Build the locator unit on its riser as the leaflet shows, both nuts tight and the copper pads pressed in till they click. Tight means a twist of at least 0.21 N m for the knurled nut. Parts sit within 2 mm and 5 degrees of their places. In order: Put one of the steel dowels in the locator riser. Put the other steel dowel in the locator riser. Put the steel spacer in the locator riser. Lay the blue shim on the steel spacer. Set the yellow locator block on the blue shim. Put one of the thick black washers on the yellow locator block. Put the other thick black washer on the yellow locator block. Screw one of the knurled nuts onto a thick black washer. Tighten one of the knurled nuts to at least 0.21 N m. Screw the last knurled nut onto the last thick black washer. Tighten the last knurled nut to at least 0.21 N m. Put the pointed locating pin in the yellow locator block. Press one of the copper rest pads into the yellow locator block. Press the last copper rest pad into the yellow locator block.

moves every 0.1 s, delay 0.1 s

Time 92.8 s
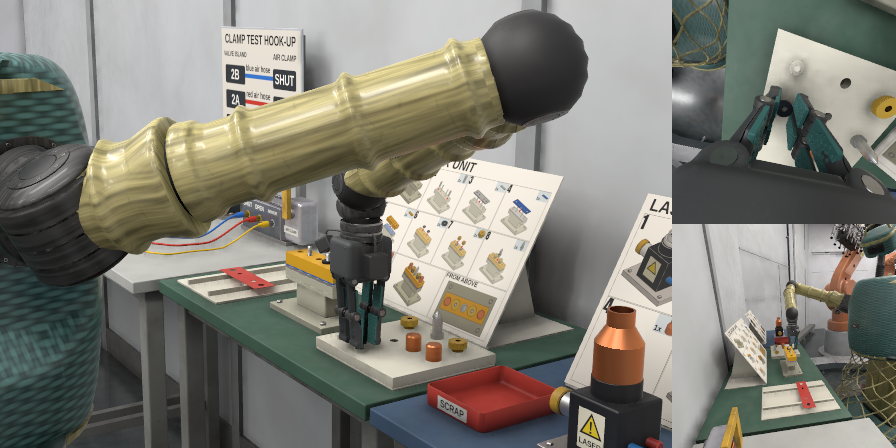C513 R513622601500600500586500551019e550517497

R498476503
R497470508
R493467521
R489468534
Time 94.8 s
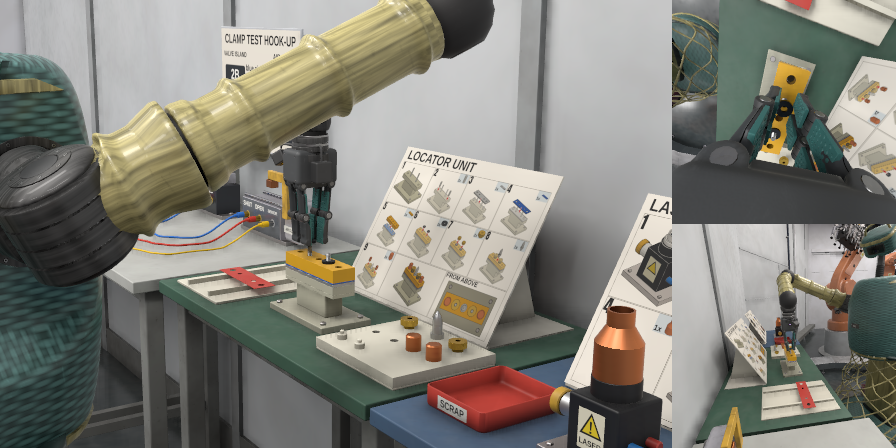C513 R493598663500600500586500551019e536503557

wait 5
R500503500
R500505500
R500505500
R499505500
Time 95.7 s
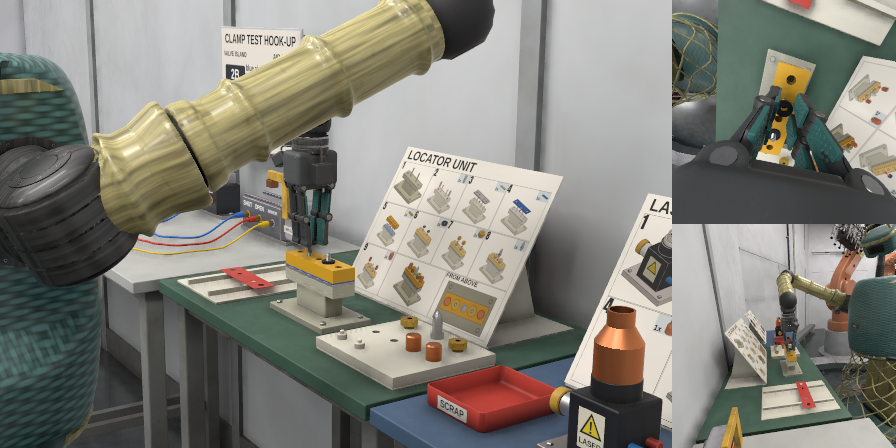C513 R494599663500600500586500551019e536504557

R499505500
R500504500
hold
hold
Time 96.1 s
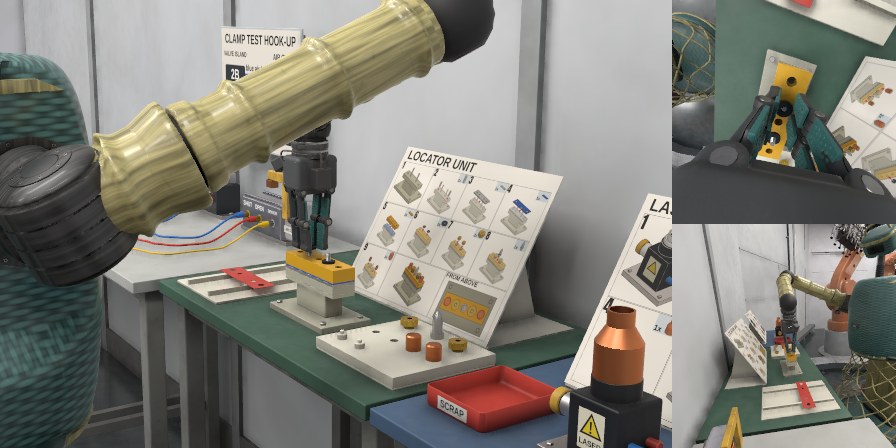C513 R493601663500600500586500551019e537504558

hold
R500504500
R500508500
R500508500
R499505500
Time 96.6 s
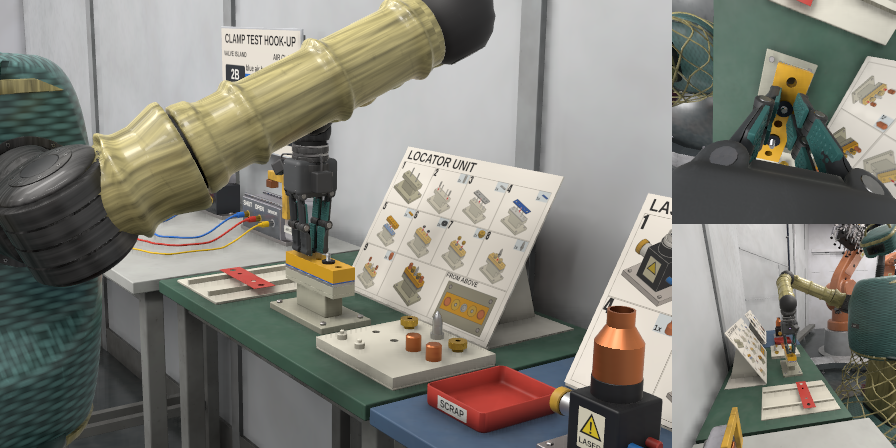C513 R494603663500600500586500551019e537506558

R499502500
hold
hold
R500501500500500500519
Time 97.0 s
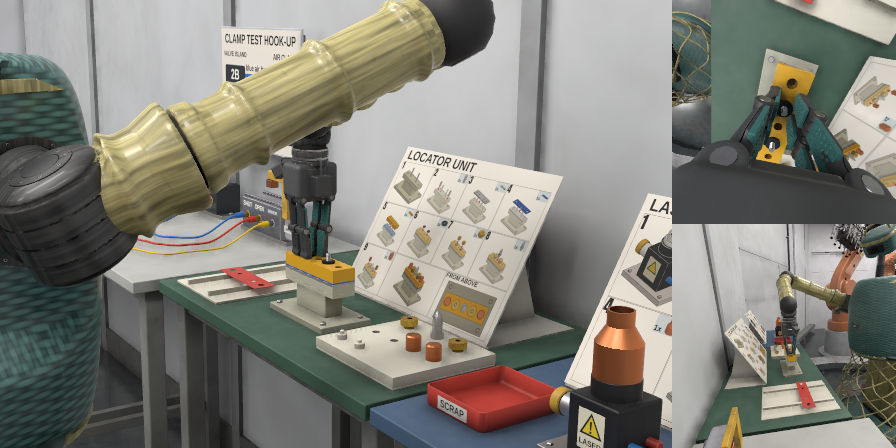C513 R493604663500600500586500551019e537506558

hold
hold
R500500501
hold
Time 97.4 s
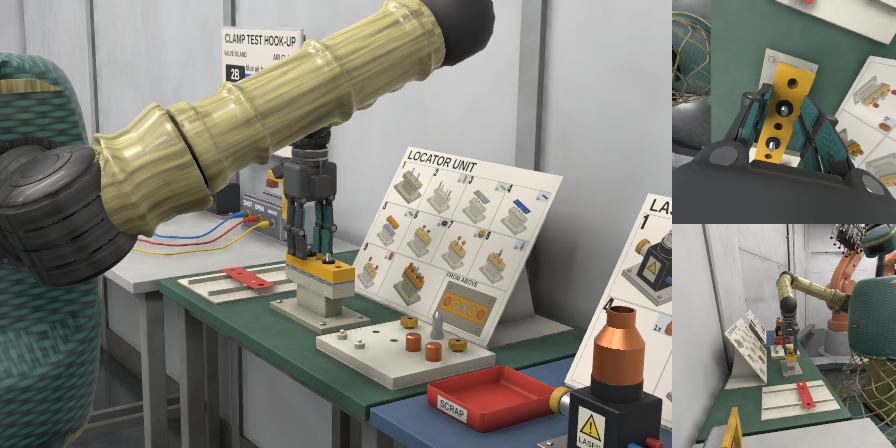C513 R493604663500600500586500551038e537506558

hold
hold
R499495500
R499488500
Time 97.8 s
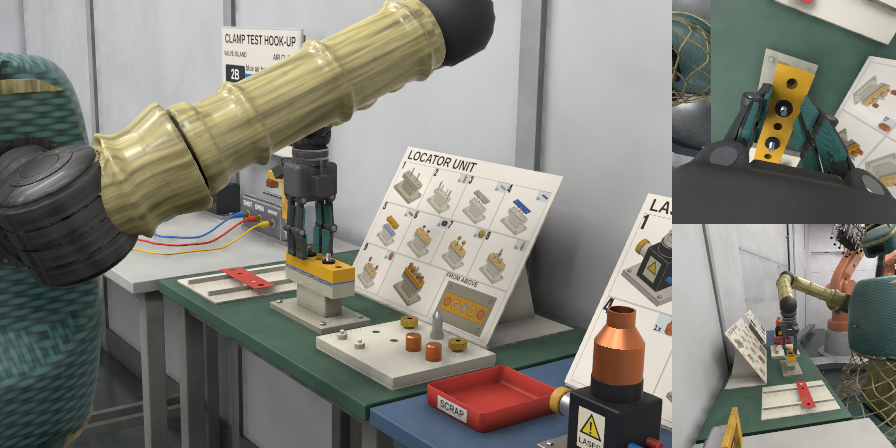C513 R493603663500600500586500551038e537505558

R500481499
R503477497500500500506
R514480488
R525487478
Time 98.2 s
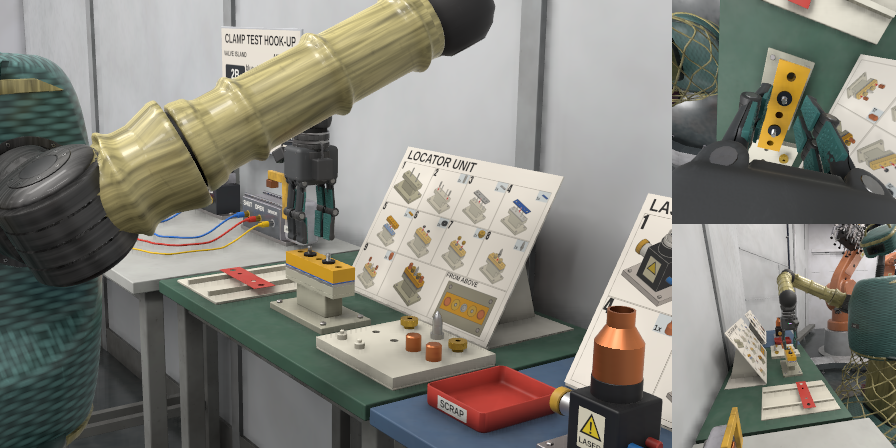C513 R496594661500600500586500551044e537501553

R531497471
R534505469
R535511469
R534513469
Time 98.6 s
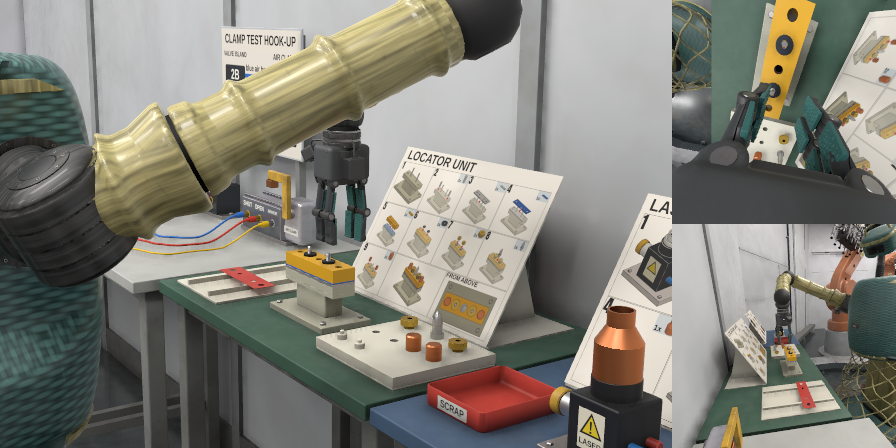C513 R510596647500600501586500551044e543504536

R534515470
R533517471
R532518472
R530519473
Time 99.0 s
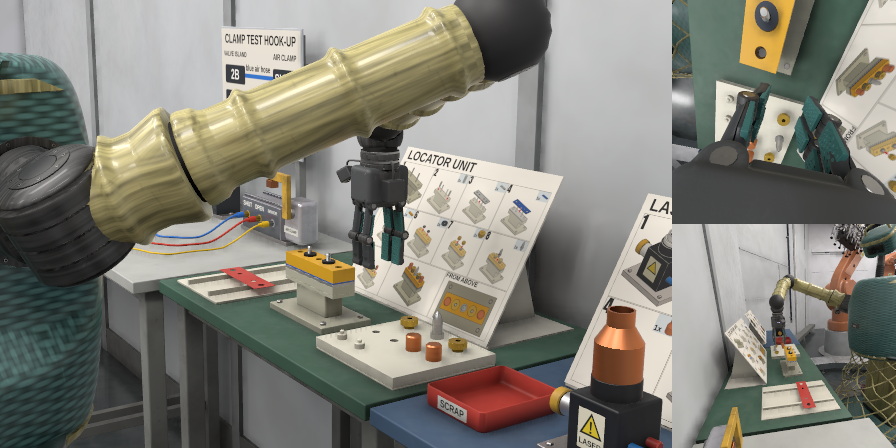C513 R525603634500600500586500551044e547509521

R525520477e508516475
R518518483
R510514491
R504509496
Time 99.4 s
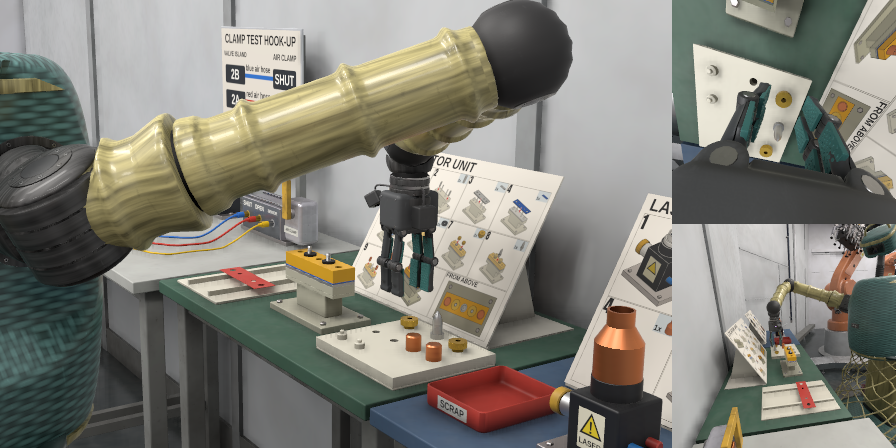C513 R534611626500600500586500551044e550515513

R501504499
hold
hold
R499500500
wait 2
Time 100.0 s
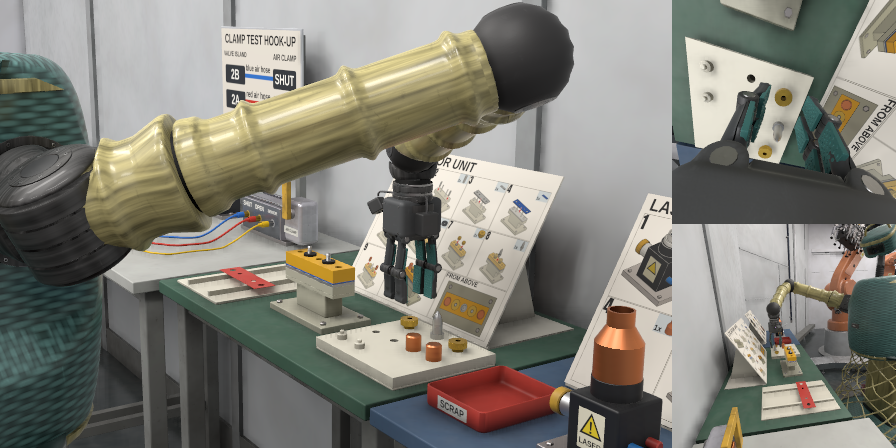C513 R534612625500600500586500551044e550515513

R500500500
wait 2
R499504500
R499509500
R500516500
R500520500
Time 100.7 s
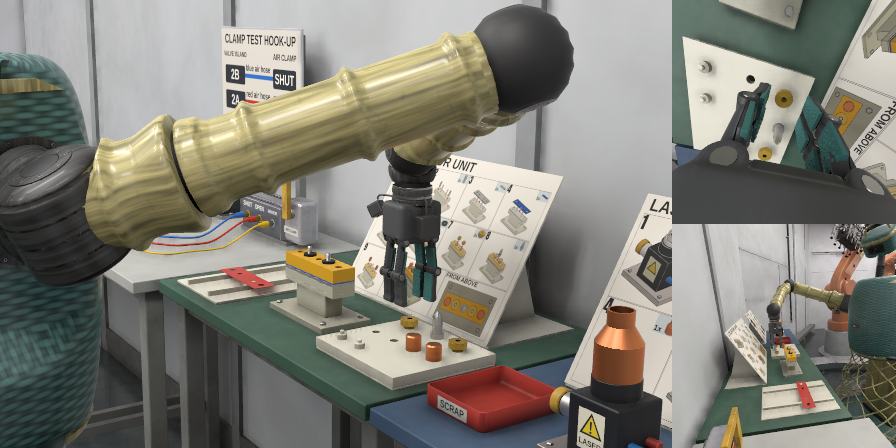C513 R534615625500600500586500551044e551517514

R500518500
R499514500
R499509500
R500505500
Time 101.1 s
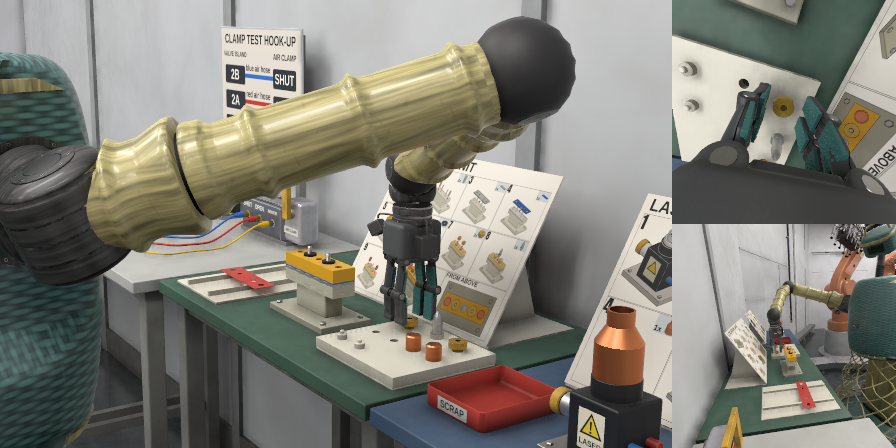C513 R534623625500600500586500551044e552520515

hold
hold
R499500500500500500470
hold
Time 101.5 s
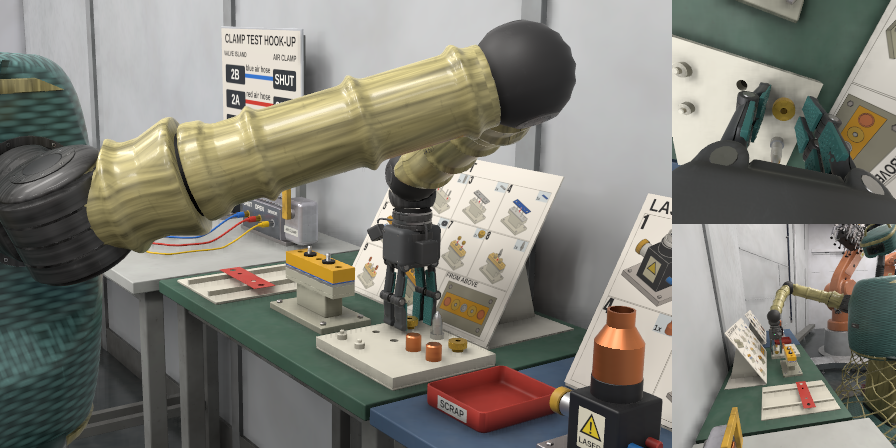C513 R534623625500600500586500551044e552520515

hold
hold
hold
hold
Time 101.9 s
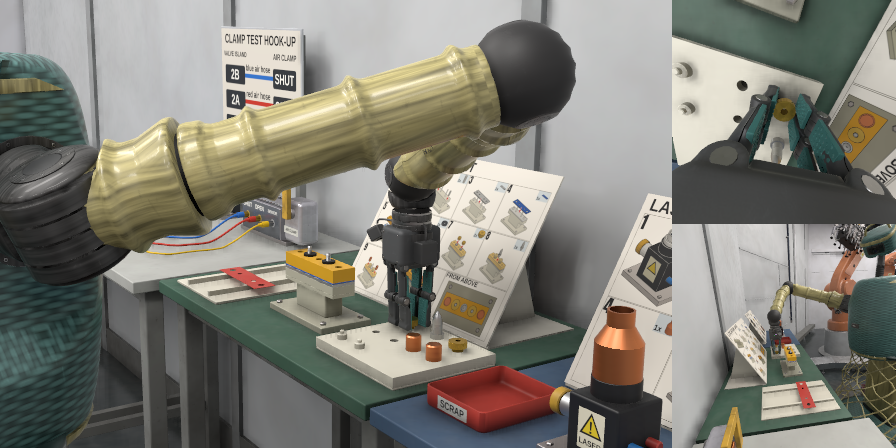C513 R534624625500600500586500551024e552520515

R500493501
R499485501
R496473503500498500500
R491465506500495500500
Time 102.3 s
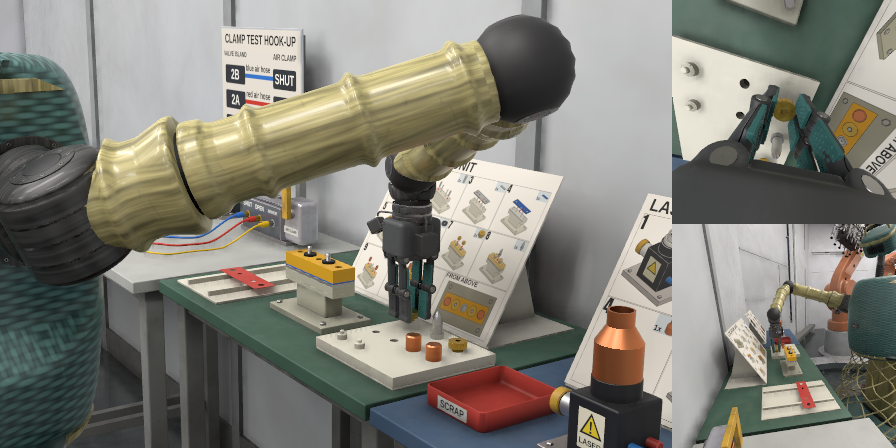C513 R533617626500600500585500552024e551517514

R482461513500490500500
R473463519500485500500
R467468524500482500500
R463473526500480500500e493490529
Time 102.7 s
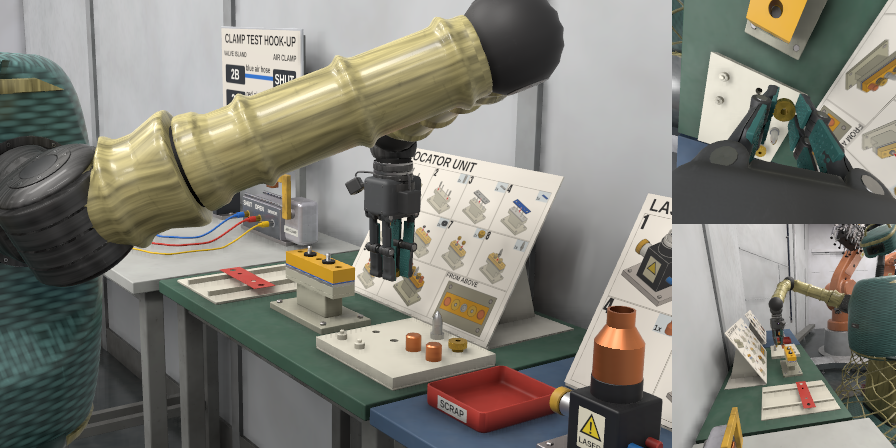C513 R523601633500600501573499568024e548509521

R461479528500479500500
R462485528500479500500
R465492526500481500500
R470499521500484501500
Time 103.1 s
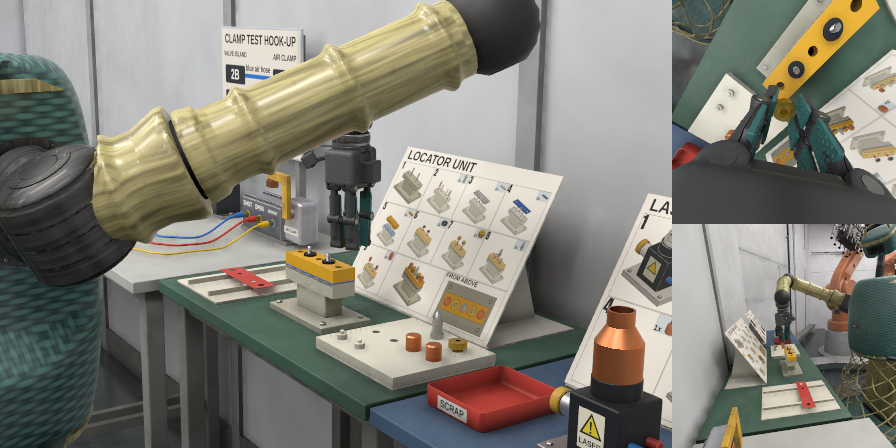C513 R507594645501600500548500587024e544506535

R481504513500489501500
R491506507501495500500
R497504503501498500500
hold
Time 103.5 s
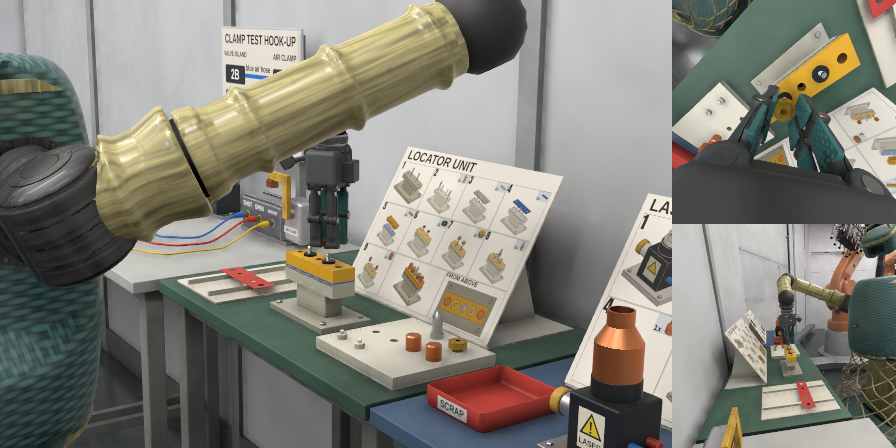C513 R501596650500600500539499592024e543507541

hold
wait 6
R499502500
R500505500
R500505500
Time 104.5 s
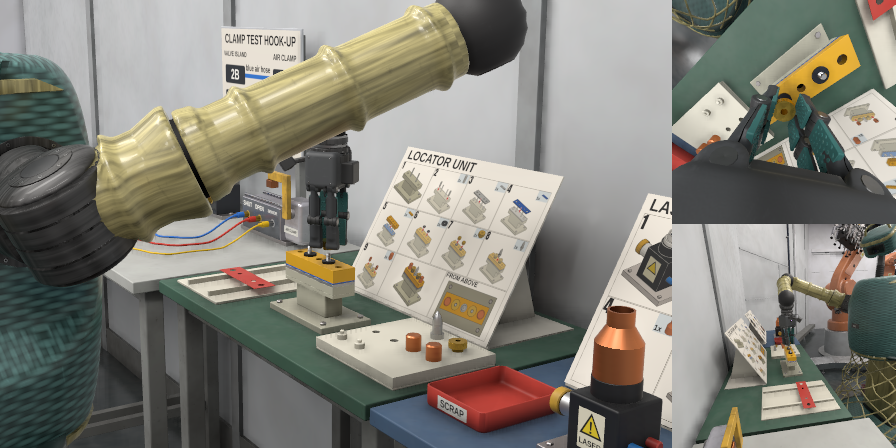C513 R501597650500600500539500592024e543508541

R500504500
R499505500
R499506500
R500505500
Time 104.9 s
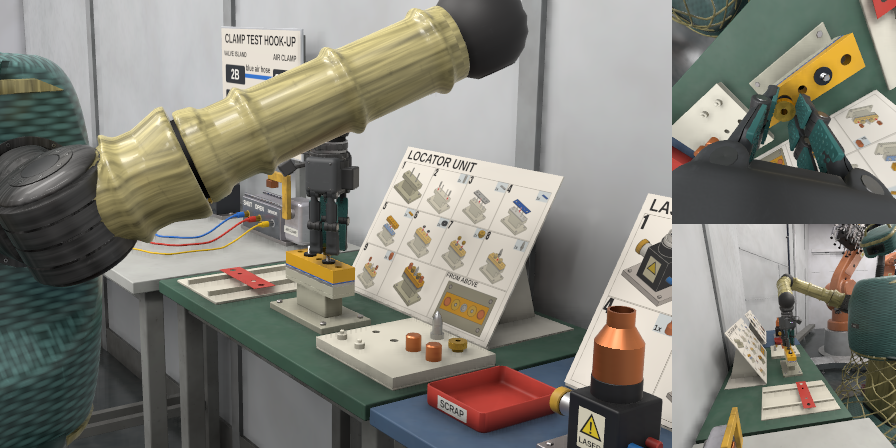C513 R501600649500600500539500592024e544509542

R500503500
hold
R500502500
hold
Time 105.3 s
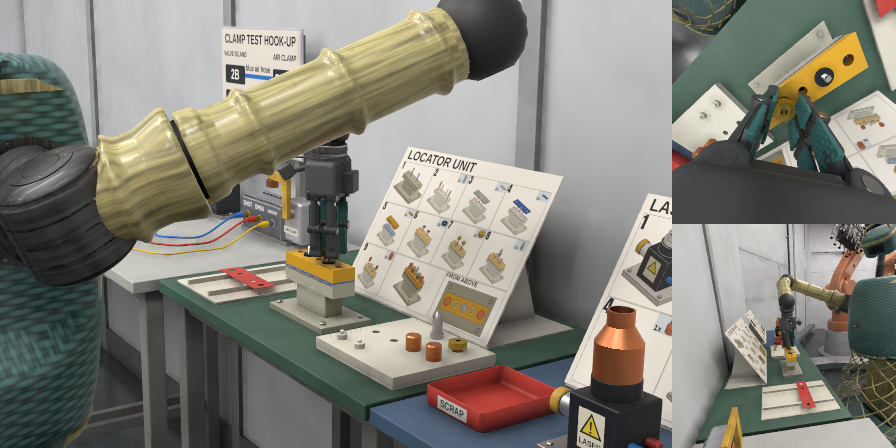C513 R501600650500600501539499592024e544509542

hold
R500502500500522500500
R500502500500544500500
R500502500500551500500
R500502500500551500500
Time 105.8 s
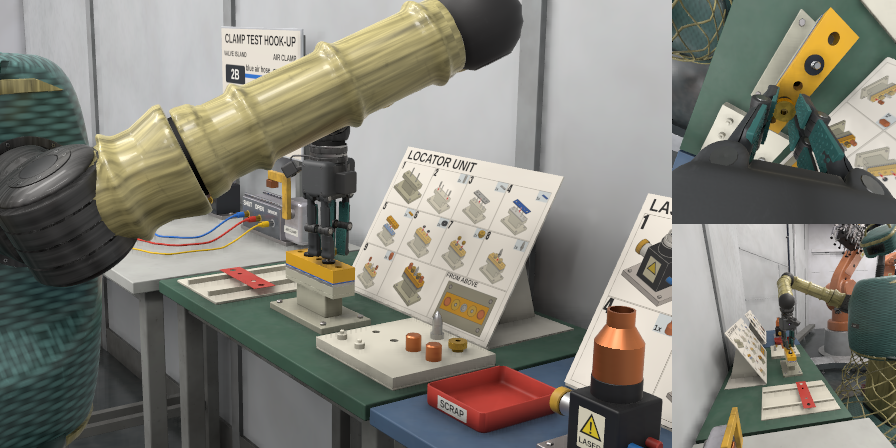C513 R501600650500600501579499561024e541504543

R500502500500551500500e492486504
R500502500500551500500
R500502500500552500500
R500502500499552500500
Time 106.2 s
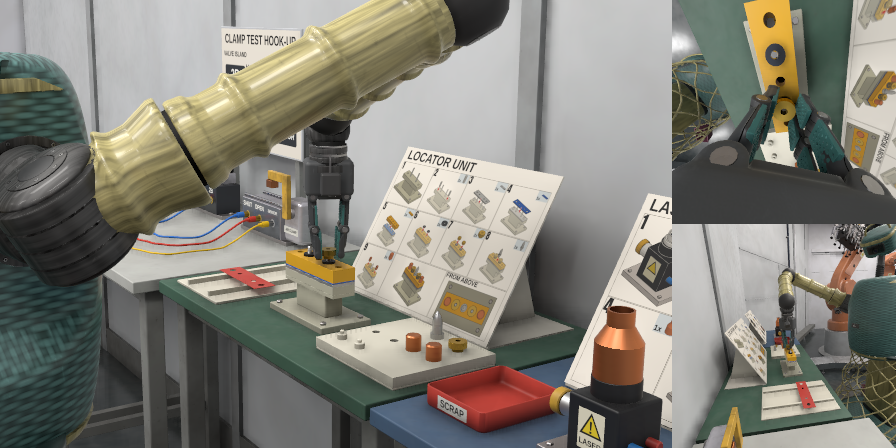C513 R501600650500600501599500488024e537497544

R500503500499551500500
R500503500500551500500
R500503500500551500500
R500503500499551500500
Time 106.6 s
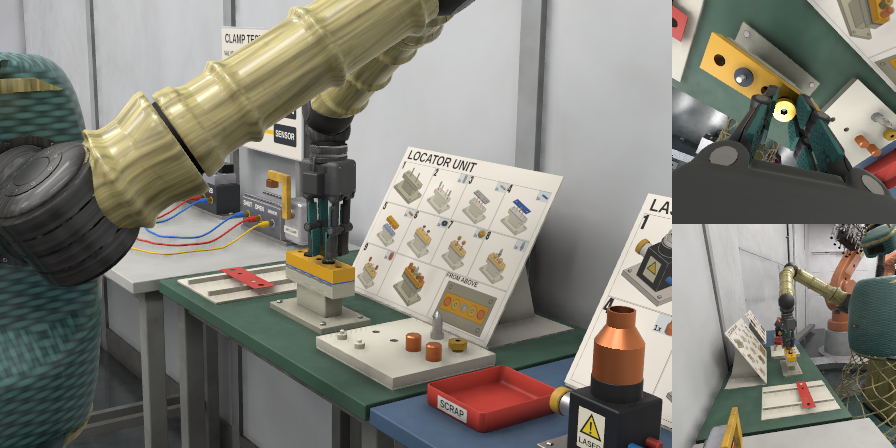C513 R501600650500600500563500422024e531488547

R500503500499552500500
R500503500499552500500
R500503500499551499500
R500503500499551499500
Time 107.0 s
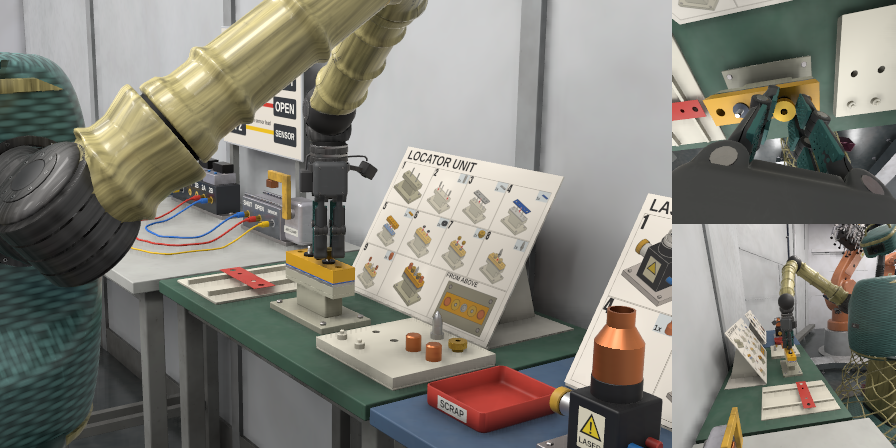C513 R501600650500600501489501401024e522478550

R500503500499551500500
R500503499499552500500
R500503499499551500500
R500504499498550500500
